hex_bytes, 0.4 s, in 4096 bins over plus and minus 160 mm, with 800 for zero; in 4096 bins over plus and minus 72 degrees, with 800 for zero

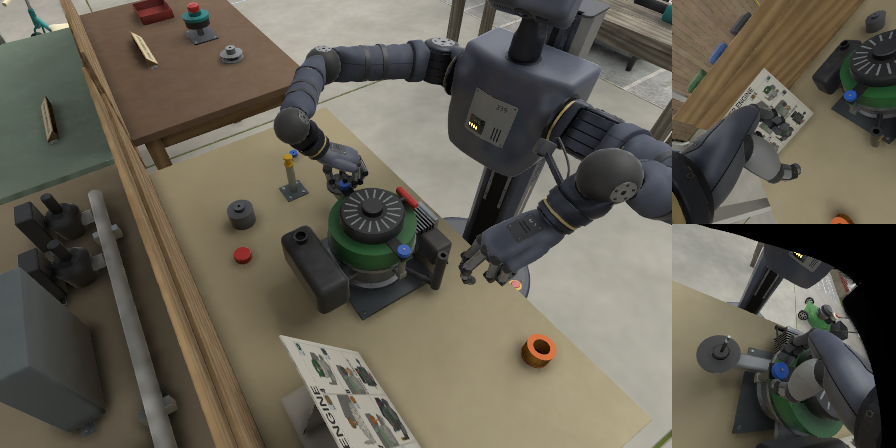R -10 683 712, 1 100 -1, 98 -1 19, 31, tips 15 24 124, 24 70 125, 6 70 125, -10 41 66, -21 39 60. L 230 567 373, 0 100 0, 97 0 23, 58, tips 15 -10 125, 24 -83 126, 6 -83 125, -10 -40 66, -22 -39 60. Base. Camera 1639, -3 76 65, 100 4 0

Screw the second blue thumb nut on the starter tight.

7F98048177FC802730C938037E28028007D08008007D0800800800800800800800800800800800800800662800800800800800800800800800800800800800800800800800800
